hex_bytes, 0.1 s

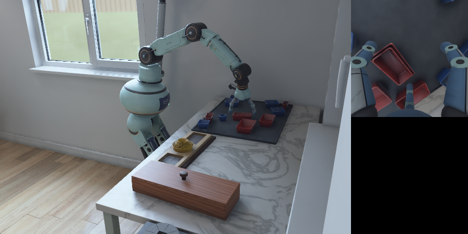R 370 628 1730, 13 93 35, 97 -19 16, 141, tips 0 -80 146, 66 38 147, -69 40 146. Base. Camera 700, -1 36 93, 100 4 0

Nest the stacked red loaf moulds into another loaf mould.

7F17F482A80080080004A800811805800800800800800800800800800
